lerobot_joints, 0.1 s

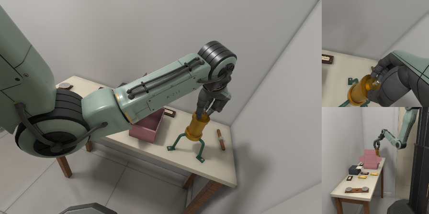R joints 77 12 104 10 -80 -15, 257 -533 222, 0 -1 -100, 49 -87 1, 30, tips 18 32 148, 31 81 150, 8 81 150, -13 51 67. Torso joints 810. Base. Camera -107 -226 555, 74 -27 -62, -20 -96 18
{"j1.pos": 77.2, "j2.pos": 12.1, "j3.pos": 104.1, "j4.pos": 10.0, "j5.pos": -80.0, "j6.pos": -14.7, "grip.pos": 26, "thumb_x.pos": 18.4, "thumb_y.pos": 32.4, "thumb_z.pos": 148.0, "index_x.pos": 30.8, "index_y.pos": 80.7, "index_z.pos": 149.8, "middle_x.pos": 8.2, "middle_y.pos": 81.3, "middle_z.pos": 149.6, "ring_x.pos": -13.5, "ring_y.pos": 51.2, "ring_z.pos": 67.0, "t1.pos": 809.7, "forward.pos": 0.0, "left.pos": 0.0, "turn_left.pos": 0.0}

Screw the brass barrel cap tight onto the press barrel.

{"j1.pos": 76.8, "j2.pos": 11.8, "j3.pos": 104.2, "j4.pos": 8.6, "j5.pos": -79.7, "j6.pos": -12.6, "grip.pos": 13, "thumb_x.pos": 20.5, "thumb_y.pos": 52.6, "thumb_z.pos": 142.2, "index_x.pos": 29.1, "index_y.pos": 69.8, "index_z.pos": 147.2, "middle_x.pos": 8.0, "middle_y.pos": 72.2, "middle_z.pos": 146.9, "ring_x.pos": -13.5, "ring_y.pos": 51.2, "ring_z.pos": 67.0, "t1.pos": 809.5, "forward.pos": 0.0, "left.pos": 0.0, "turn_left.pos": 0.0}
